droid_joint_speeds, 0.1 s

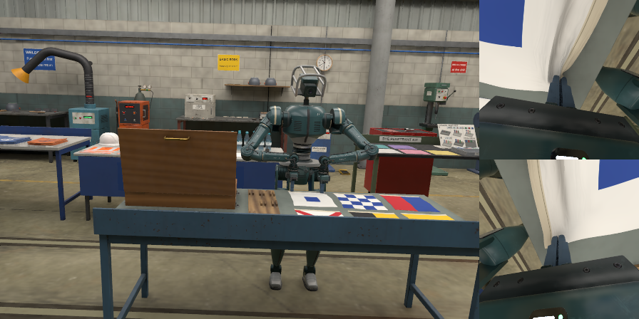R joints 37 35 -85 121 40 -90 -5, 252 -95 14, -1 0 -100, 100 0 -1, 1. L joints 50 35 -99 120 44 -80 1, 262 97 4, 2 -1 -100, -100 0 -2, 2. Torso joints 483. Base. Camera 2496 -443 663, -98 0 -20, -1 100 3

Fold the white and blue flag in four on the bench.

[0.01, -0.03, 0.01, -0.07, 0.01, 0.02, -0.03, 0.63, 0.00, 0.00, 0.00, 0.00, 0.00, 0.00, 0.00, 1.00, 0.000, 0.000, 0.000, 0.00]
